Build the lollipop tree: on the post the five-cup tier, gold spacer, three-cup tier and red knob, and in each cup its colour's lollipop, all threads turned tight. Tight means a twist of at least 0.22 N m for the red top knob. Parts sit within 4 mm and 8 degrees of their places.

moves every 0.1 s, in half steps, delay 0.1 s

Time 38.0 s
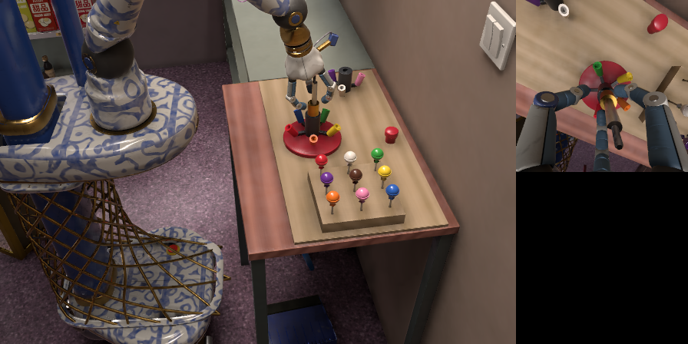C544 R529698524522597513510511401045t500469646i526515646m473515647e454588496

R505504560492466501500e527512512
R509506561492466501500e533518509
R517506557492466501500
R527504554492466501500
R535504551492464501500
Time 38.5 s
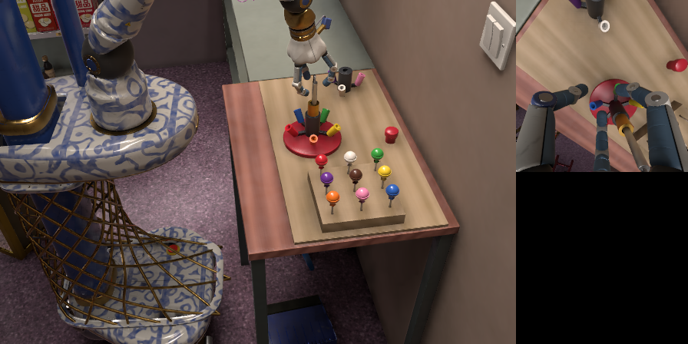C544 R531698540517598512540504409048t500468646i527516646m472516646e462591500

R538506551492466501500
R538506549492466501500
R540506549494466499500
R540506549494466499500
R540506549492466501500
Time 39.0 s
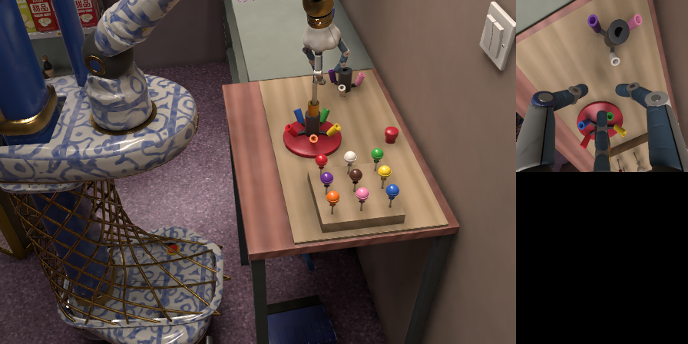C544 R541700554513599509568498426048t500468646i527516646m472516646e475601505

R540504551492464501500
R540506549492466499500e543548530
R538506547492466499500e539548535
R536510543494468501500
R531516537494474501500
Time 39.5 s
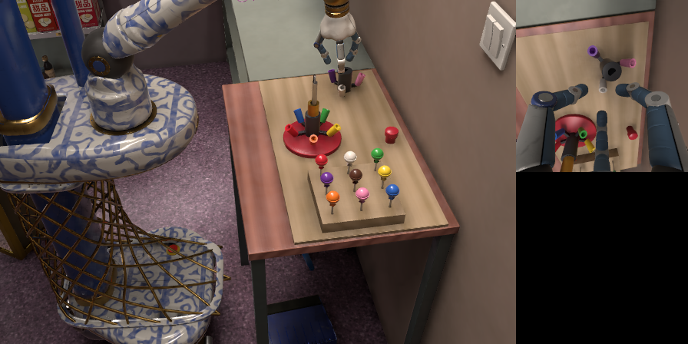C544 R552702567510599505588494452048t500468646i527516646m472516646e487613514

R522522528496480498500
R513524517498488498500
R504520506
R502512500
R500506500
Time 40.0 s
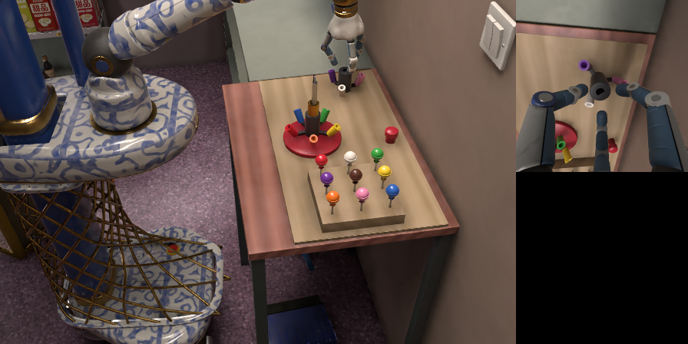C544 R557707573509600503594493467048t500468646i527516646m472516646e492622521

hold
hold
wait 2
R500504500
R500510500
R500520498
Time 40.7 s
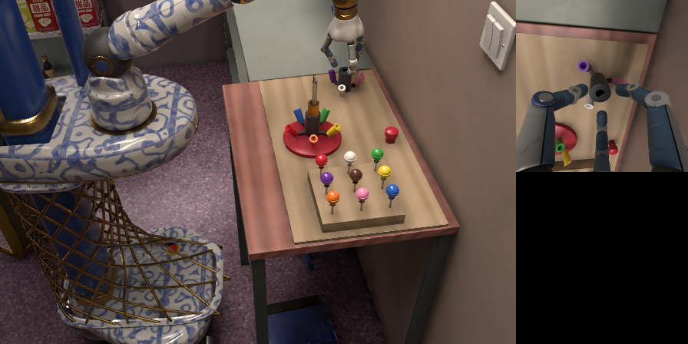C544 R557708573509600503594493467048t500468646i527516646m472516646e492622521

R500526498
R498528498
R498528500t500502500i498499500m502499500
R500522500t500505500i496498500m504498500
R500514500500498500500
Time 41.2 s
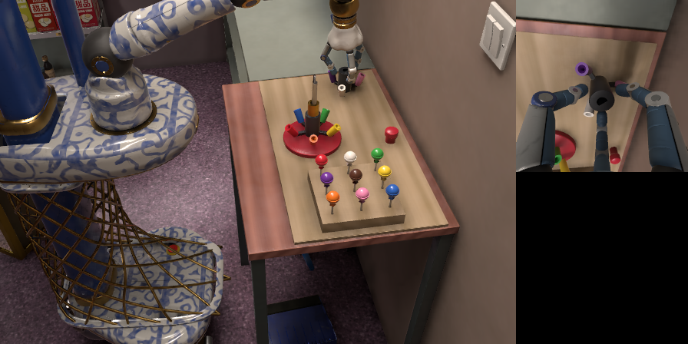C544 R557715573509600504594493467047t500469646i527515646m472516646e493624521

Rt500505500i497498500m504498500
Rt500505500i497498500m504498500
Rt500499500i497498500m504498500
Rt500499500i501501500m504498500
Rt500501500i499500500m501500500
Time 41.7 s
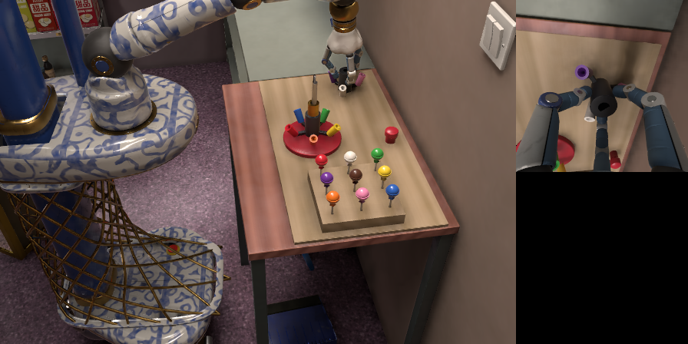C544 R557717573509600504594493468036t500474647i523513646m478513647e494625521

Rt500508498i492496497m507496497
Rt500511497i488493496m510494495
R500492500t500508497i490494496
R500484498500502500500t500509496i489494495m511493495
R499472494500506500500t500510495i488493494m512492494
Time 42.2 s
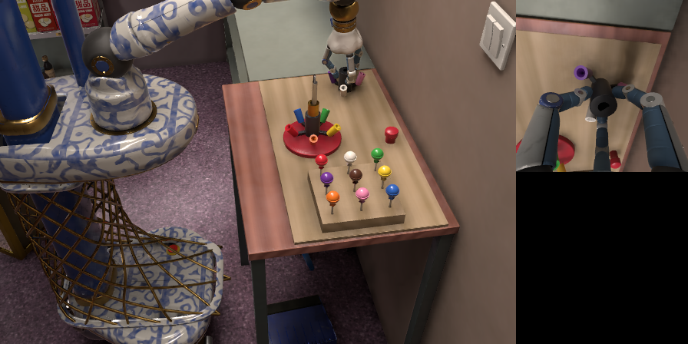C544 R557716573509600504594493467032t500476647i522513646m480512646e493625521

R497464488500512500500t500511496i487493494m513492494e491480489
R494460480500520500500t500511496i486492494m514492494e487474485
R496460472500528500500t500513495i485491493m516491492e483470485
R493464466500534500500t500514494i483490492m517490491e483470485
R493468462500536500500t500515494
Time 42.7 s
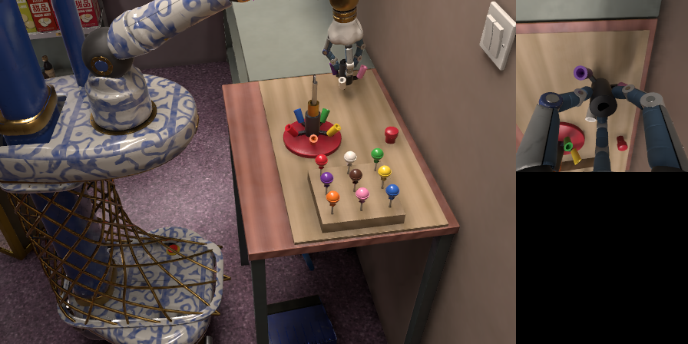C544 R556707569509600502589493454032t500476646i521512646m480512646e491619519

R493468460500536500500
R493468464500536502500
R493468464498538502500
R493470462498538500500
R493468462500536500500
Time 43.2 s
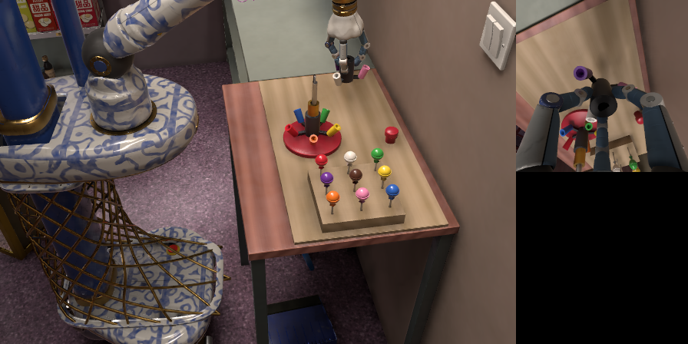C544 R555699559509600499568493427031t500477646i521512646m480512646e485611515

R493468462500536500500
R493470462500536502500
R493470464500536502500i482491492
R491468463500536500500
R487468465500538500500e481480490
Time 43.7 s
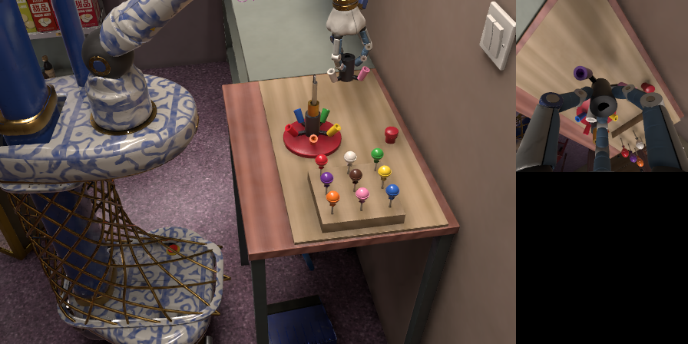C544 R553691549508600496539493408031t500477646i521513646m480512646e480605513

R483468467500538500500e479478490
R481470471500536502500e477478494
R478468474498536500500e474476498
R474468472498536500500
R472468472500536502500
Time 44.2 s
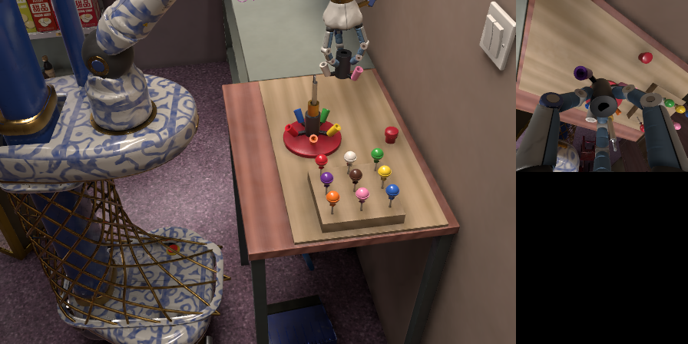C544 R548682540506600493506492400031t500477646i521513646m480512646e474598511

R474468474500536502500
R474470474500538500500
R474470474500538500500
R474468472500536502500
R474468472500536502500
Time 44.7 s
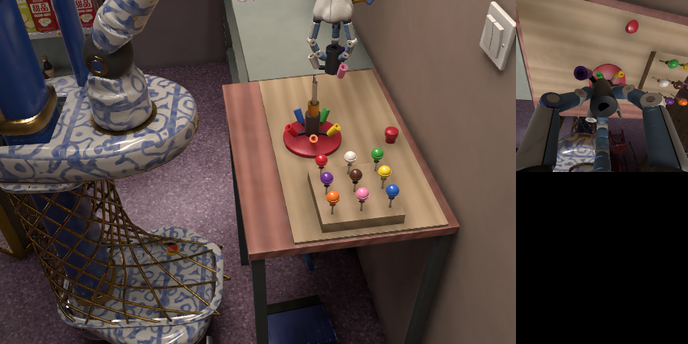C544 R541674533504600491471493404031t500477646i521513646m480512646e465591511

R474468474500536500500
R474470474500536500500
R474472472500534502500
R476476472500532502500
R478486474498524502500
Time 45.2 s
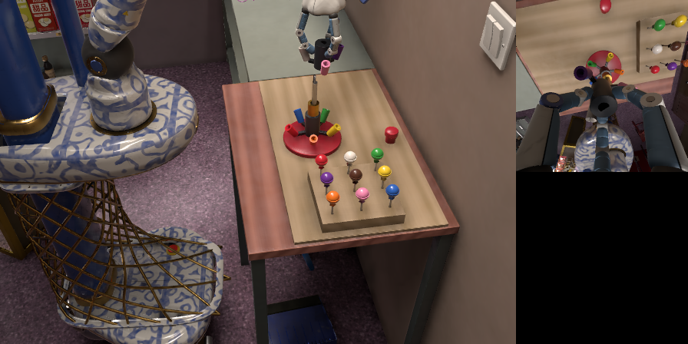C544 R534666524500600491439493421031t500477646i521513646m480512646e456586511

R482496475498516500500
R488502481500508500500
R493502489
R496502496
hold
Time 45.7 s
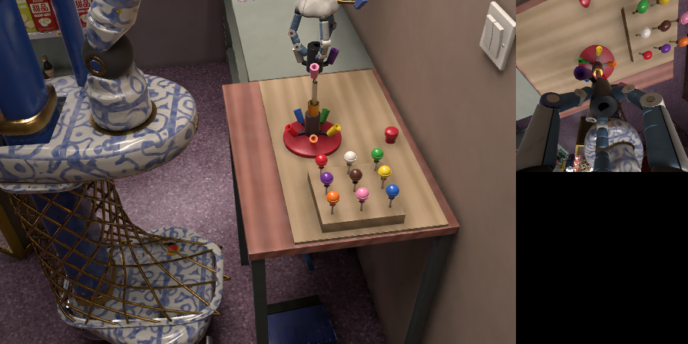C544 R530665520499600491431492428031t500477646i521513646m480512646e453584510

R500500500
hold
Ri481491491m516489492
hold
hold
R500500500500502500500
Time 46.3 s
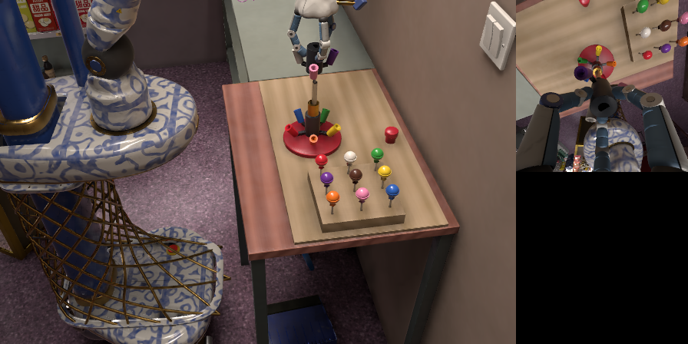C544 R530665520499600491431492428031t500477646i521513646m480512646e453584510

R500502500
R500506500500504500500
R500508500500506498500
R500510502500506498500
R500510502502506498500i482490491m518490491
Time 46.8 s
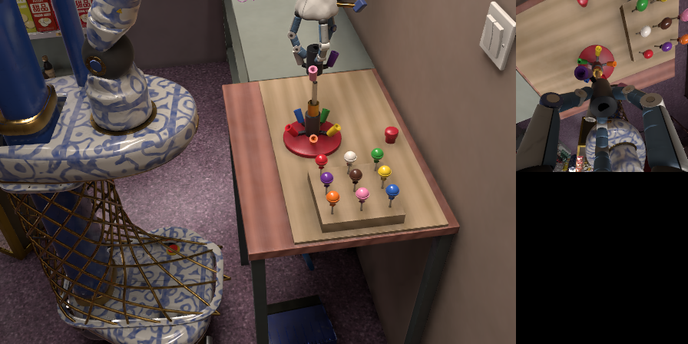C544 R530667520499600491429493430031t500477646i521513646m480512646e453584511

R500512502502506500500
R500510500
R500510500
R500510498
R500510498e503500492
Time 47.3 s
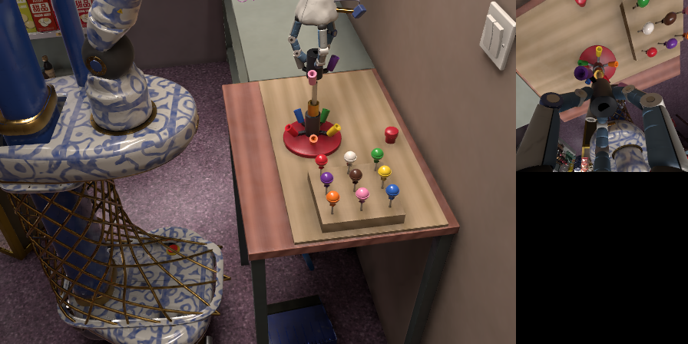C544 R530670520499600491427493433031t500477646i521513646m480512646e454585510

R500510500e503500492
R500512502
R500512500
R500510500
R500510498
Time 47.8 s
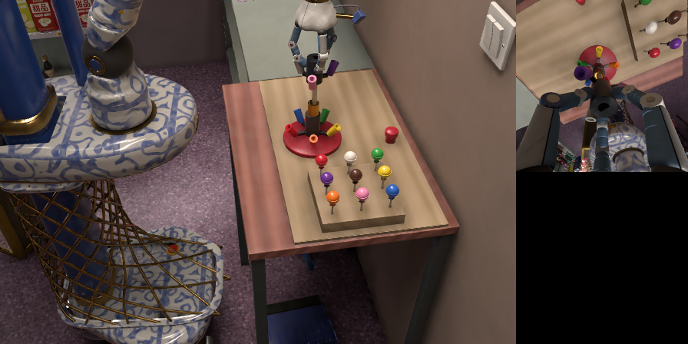C544 R530673520499600491427493432031t500477646i521513646m480512646e455585509

R500508500
R500506500
R500504500
hold
R500500500500500498500
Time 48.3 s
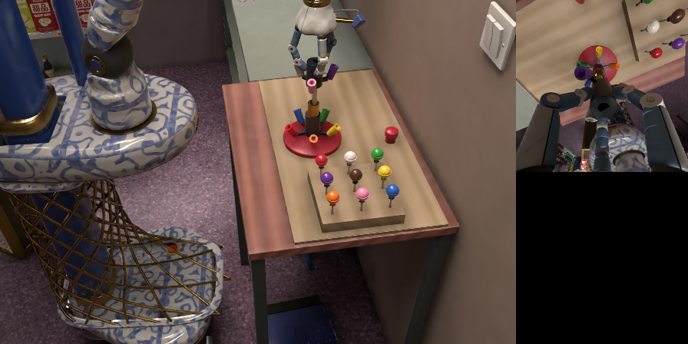C544 R530675520499600491427493432031t500477646i521513646m480512646e456585509

hold
hold
R500506500
R500516500
R500530500
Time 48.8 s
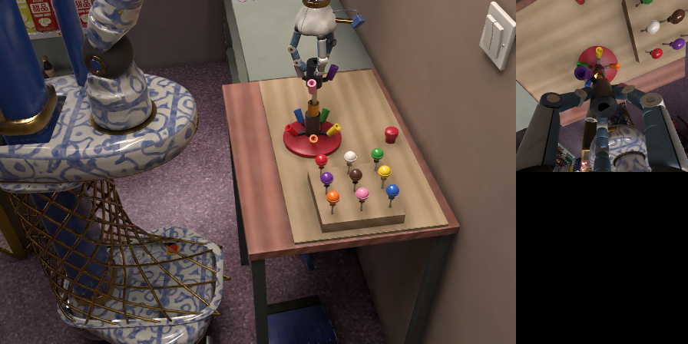C544 R530676520500600491426494433031t500477646i521513646m480512646e455585509

R500540500t499514493i483489491m518491491
R502542500
R502538500
R500530500
R500522500
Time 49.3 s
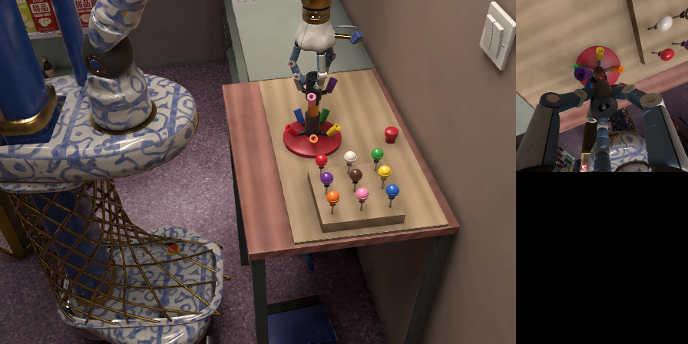C544 R530685520499600491426494432031t500478646i521513646m480513646e459587509

R502512500
R502508500
Rt499513494i482489491m517490492
hold
hold
hold
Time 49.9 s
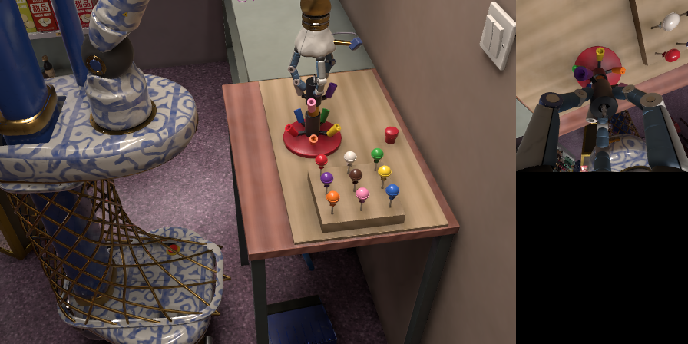C544 R530688520500600491426494433032t500477646i521513646m480513646e460588509

hold
R502502500t500507498i491495497m509495497
Rt500499500i499500500m501500500
Ri501500500m499500500
R500502500t500499500i501500500m499500500
Rt500498500i502500500m499501500
Rt500497500i502501500m498501500
Rt500494500i505502500m495502500
R500496500
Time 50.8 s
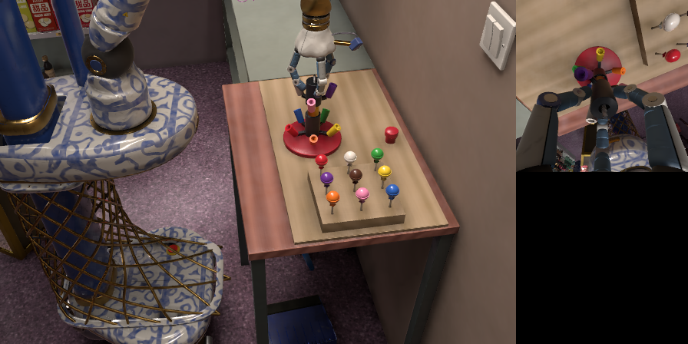C544 R530689520500600491426494432038t500474646i524515646m477514646e460588509

R500488500t500496500i503501500
R500476500
R502464500500498500500
R508456503500492502500m500499500
R515460507500484502500t500504499i494496498m507496498
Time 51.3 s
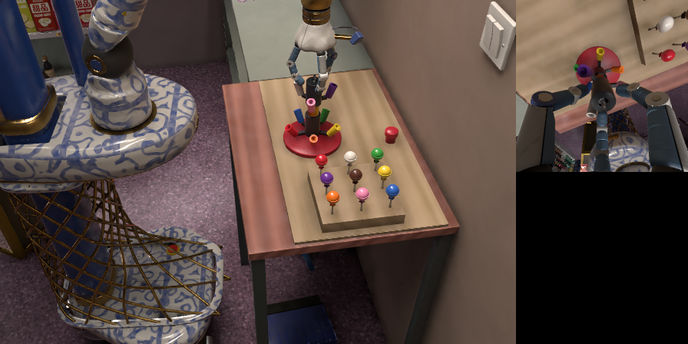C544 R530684520500600491427494432047t500469646i527516646m473516646e458587509

R523470510500476500500t500501500i498499500m501499500e509508493
R531482513500468500500t500504499i494496498m507496498
R538492517500464500500t500498501i502501501m498501501
R540498519500462502500t500502500i498498500m503498499
R538500517498462502500t500499501i503502501m496502501
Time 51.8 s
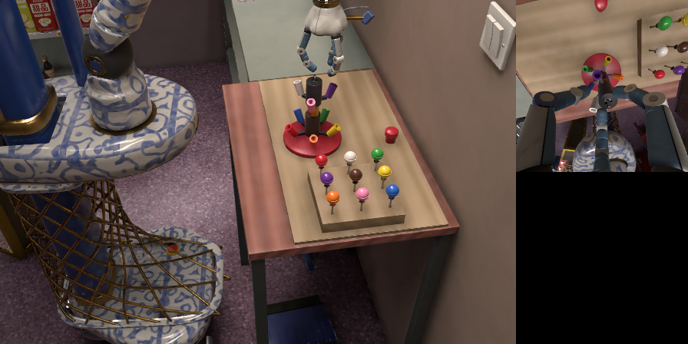C544 R537677523501600492445494416038t500471645i523513645m478513645e462589508

R537502513500460500500i502501501m497502501
R537508509500460500500
R532514501500462500500
R532522495500462500500
R529526491500460500500
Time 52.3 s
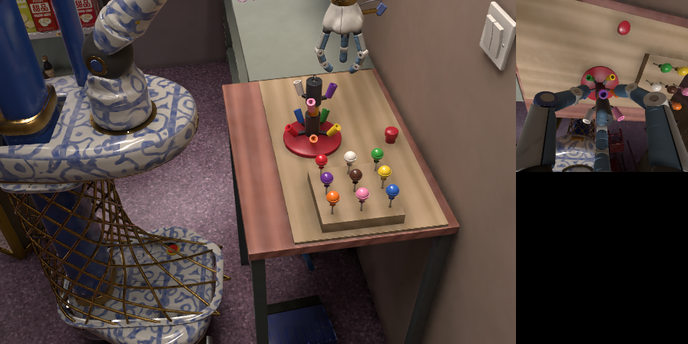C544 R547678526502600492479493403043t500471646i526515646m474515647e470596508

R529528489500460500500e526528480
R529528489500462500500
R529528487500462500500
R529528489500462500500
R529530489500462500500
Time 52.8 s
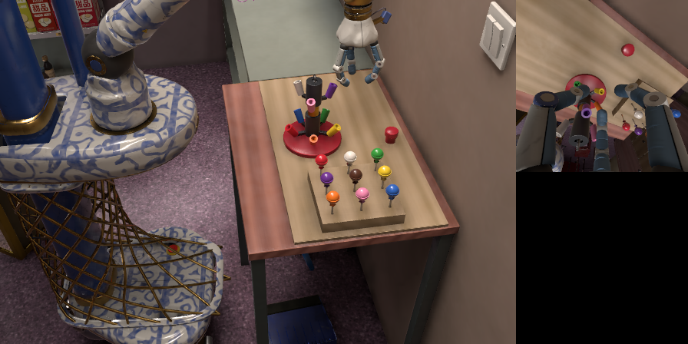C544 R555686524504600493516493401043t500471646i526515646m474515647e478604504

R529530487500460500500
R529528487500460500500
R529528489500462500500
R529530489500462500500
R529528489500462500500
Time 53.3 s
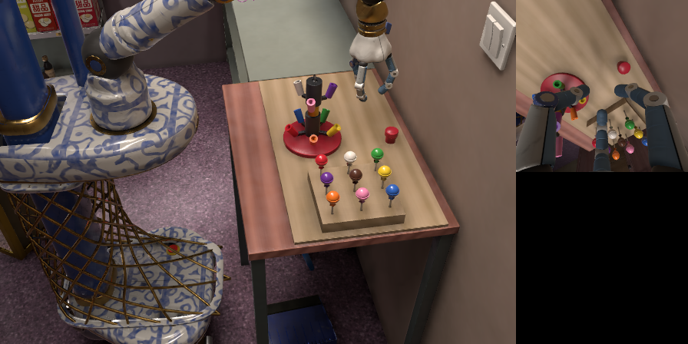C544 R563694521505600495550494414043t500471646i526515646m474515647e484613501

R529528487500460500500
R529530487500460500500
R529530489500462500500
R529528489500462500500e524550496
R529528489500462500500
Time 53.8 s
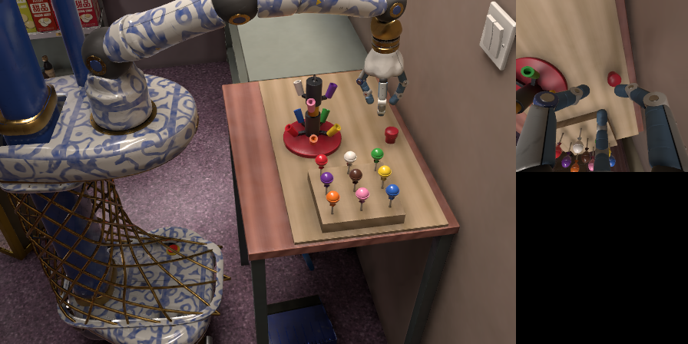C544 R571702518505600498578495437043t500471646i526515646m474515647e491623501

R529532487500464500500
R523534490500468500500
R518536494500476500500
R512534497500484500500
R506526497
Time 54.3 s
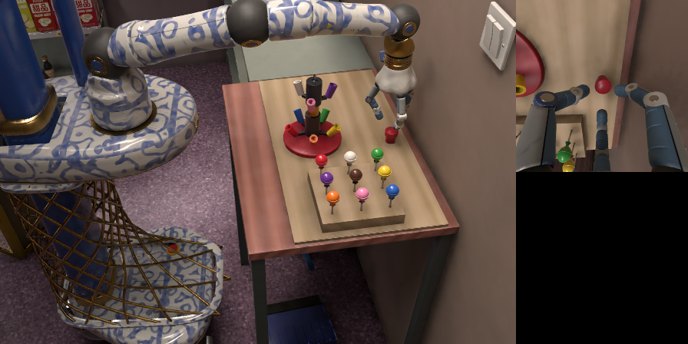C544 R578711516504600500593496464043t500471646i526515646m474515647e496637502

R502516500
hold
hold
hold
hold
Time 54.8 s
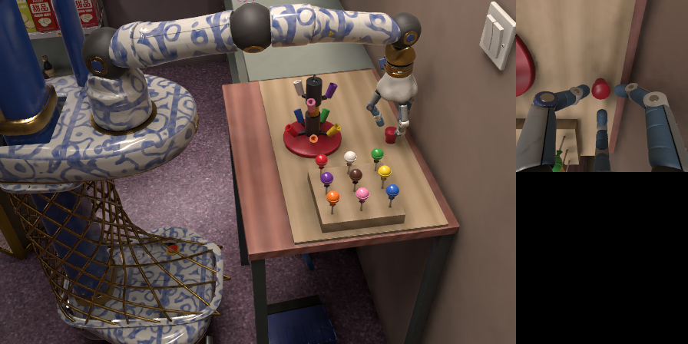C544 R579715516504600500594496466043t500471646i526515646m474515647e497639502

hold
R500506498500498500500
R500516498
R500528498
R500534498t500502500i498499500m502499500
R500528500t500504500i496498500m504498500
R498520500t500504500
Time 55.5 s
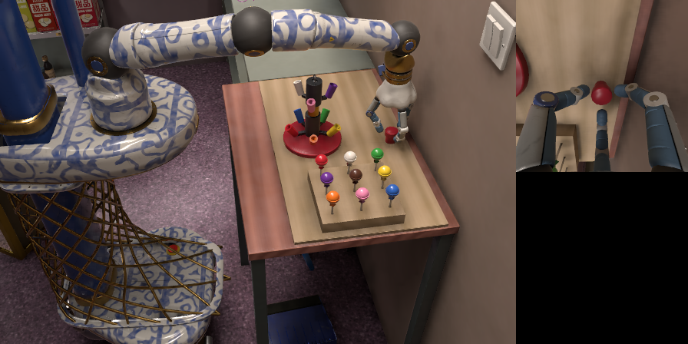C544 R579720515504600500594496467043t500471646i526515646m474515647e497642502

Rt500504500i496498500m504497500
R500502500t500504500i496498500m504497500
Rt500504500i496498500m504497500
Rt500499500i501500500m504498500
Ri501500500m505498500
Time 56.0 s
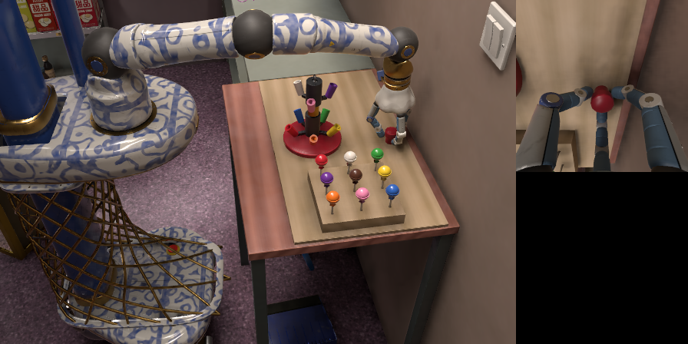C544 R579723516504600500594496467031t500477647i520513647m480511647e498643502

Rt500504499i495496498m504498498
R500498500t500510497i487492495m510494495
R500492500t500511496i486492494m511494494
R500482500t500511495i486492493m512493493
R492466501500496500500
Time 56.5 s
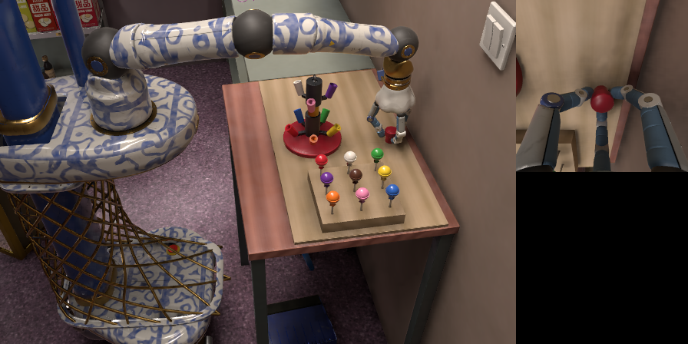C544 R579722516504600500594496467027t500477646i520512647m483509646e497642502

R482450502500490500500t500510496m512494494
R468434503500480500500
R458424504500474500500e467430467
R450420504500470502500t500511496i484490492m513493494e457430464
R444420505500466502500t500513495i483489491m515492492
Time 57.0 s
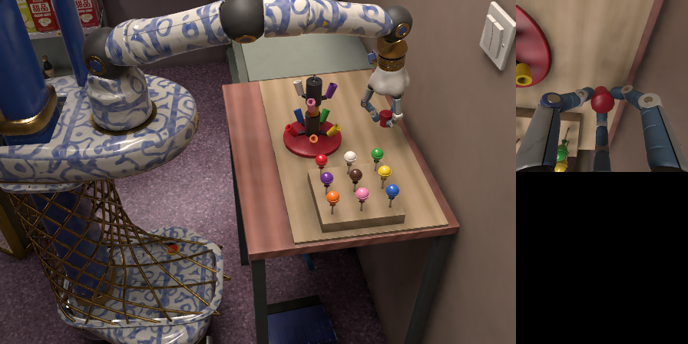C544 R573708516505600500598495480026t500478646i520512646m484509645e492629497

R442420505500464502500t500514494i481488489m517491491
R440420505500464502500
R438424505500464502500
R432430508500464502500m515493493e444446477
R426436508500466502500
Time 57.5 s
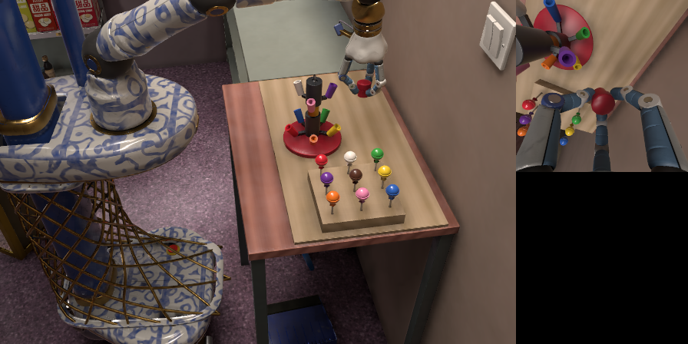C544 R557687517505600501599495512023t500480645i518512646m485508645e478610490

R422440507500466502500
R422448509502466502500
R426458508502470502500
R436472505500478502500m515494492e449470488
R452486506500484502500
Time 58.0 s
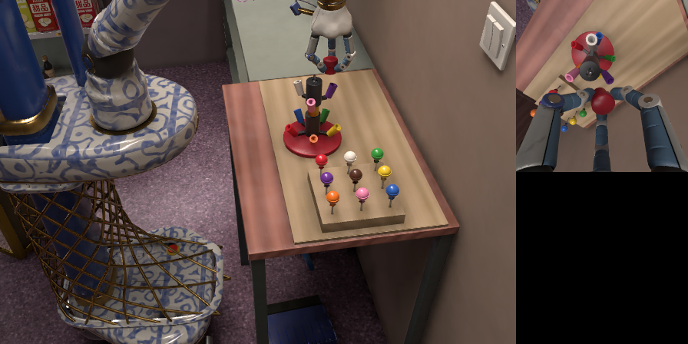C544 R537672519505600503591495542023t500480645i518512646m485508645e461596485

R472496502
R484502501
R492502501
hold
Ri481487490m515495493
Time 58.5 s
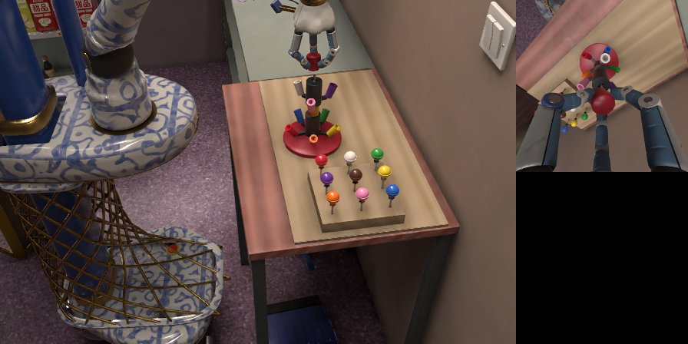C544 R530671520504600503588495548023t500480645i519512646m485508645e455593484

hold
hold
R500500500502500502500
R502502500504500502500
R502506498506500499500
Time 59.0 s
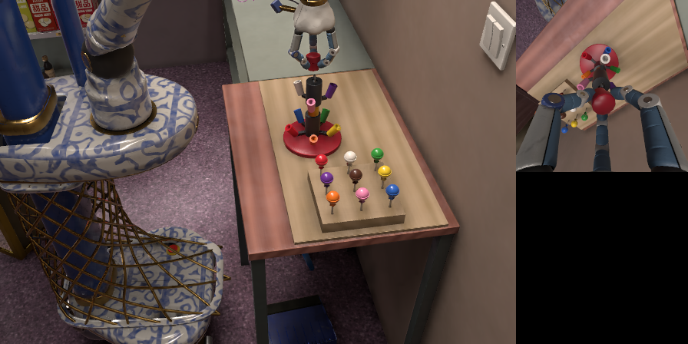C544 R530671520503600504588496548023t500480645i519512646m486509645e455593484

R502508498510500499500
R502510498512500501500
R504510496514500501500
R502510498512500501500i480487488m515495493
R500510498510500501500
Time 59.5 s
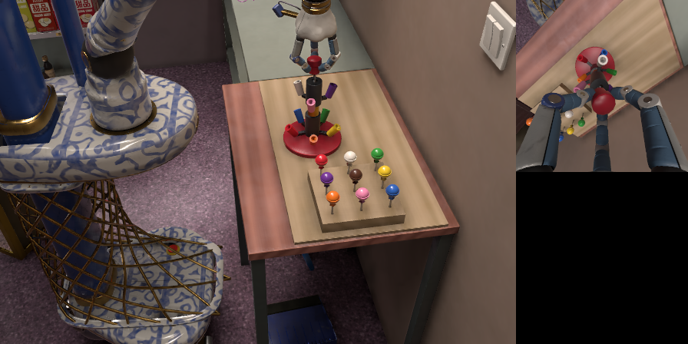C544 R530673519502599513588492547023t500480645i519512646m486509645e455596479

R502512498508500499500
R502512500
R500510500502500500500
R498512500
R500500500
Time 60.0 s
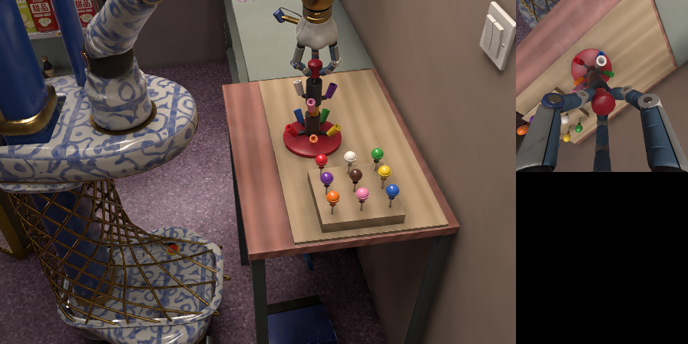C544 R530676519502598519588489547022t500481645i518512646m486509645e456598476

hold
hold
hold
hold
hold
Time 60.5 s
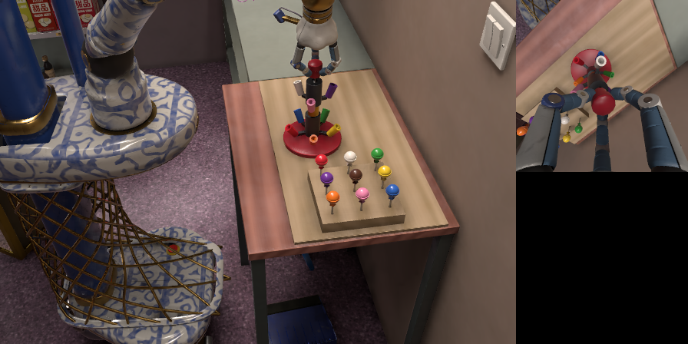C544 R530676519502598519588489547022t500481645i518512646m486509645e456598476

Rt500507498i485490492m511498496
R502500500t500506498i486491493m509499497
Ri485491492
R502500502m510499496
R500502504
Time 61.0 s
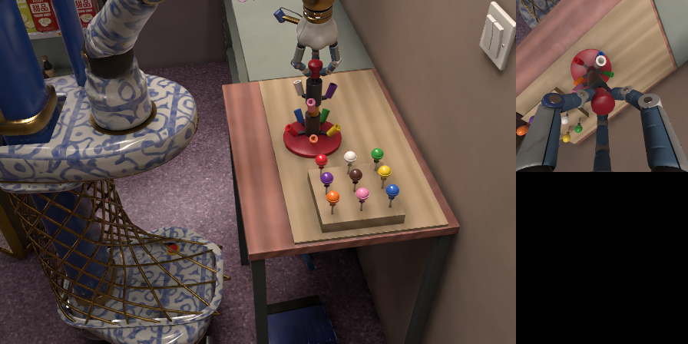C544 R531676519502598519588489547023t500480645i518512646m485509646e456598476

R496502502
R496500500t500508497i484490492m511498495
R496500498i484489491m512498495
R498500496
R499500494i483489491
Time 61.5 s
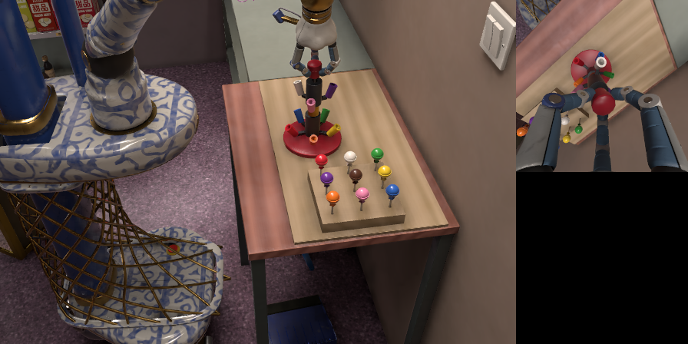C544 R530676520502598519588489547023t500481645i518512646m486510645e455598477

R502500496t500510496i481488489m514496493
R504500498t500511495i480487488m515495492
R504500500
R504500502
R502498502m514495493
